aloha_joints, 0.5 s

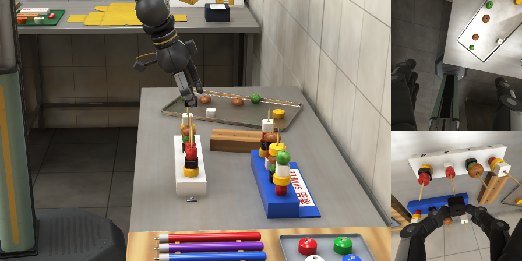R joints 93 103 -103 83 -59 11 -9, 386 -708 213, 38 5 -92, 14 98 11, 25, tips 0 -21 144, 23 103 128, 0 21 147, -23 33 147. L joints 127 1 -110 92 -70 36 -89, 483 -54 404, 0 0 -100, 0 -100 0, 126, tips 0 76 145, 23 -74 147, 0 -74 147, -23 -74 147. Torso joints 849. Base. Camera 111 -2166 717, 18 91 -37, 98 -19 0
[2.209, 0.023, -1.915, 1.609, -1.216, 0.625, -1.554, 1.00, 0.000, 0.076, 0.145, 0.023, -0.074, 0.147, 0.000, -0.074, 0.147, -0.023, -0.074, 0.147, 1.619, 1.800, -1.799, 1.444, -1.032, 0.187, -0.150, 0.19, 0.000, -0.021, 0.144, 0.023, 0.103, 0.128, 0.000, 0.021, 0.147, -0.023, 0.033, 0.147, 0.849, 0.000, 0.000, 0.000]

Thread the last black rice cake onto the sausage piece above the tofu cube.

[2.209, 0.023, -1.915, 1.609, -1.216, 0.625, -1.554, 1.00, 0.000, 0.076, 0.145, 0.023, -0.074, 0.147, 0.000, -0.074, 0.147, -0.023, -0.074, 0.147, 1.607, 1.784, -1.830, 1.414, -0.998, 0.229, -0.148, 0.08, 0.000, -0.018, 0.143, 0.023, 0.103, 0.128, 0.000, 0.016, 0.145, -0.023, 0.033, 0.147, 0.849, 0.000, 0.000, 0.000]
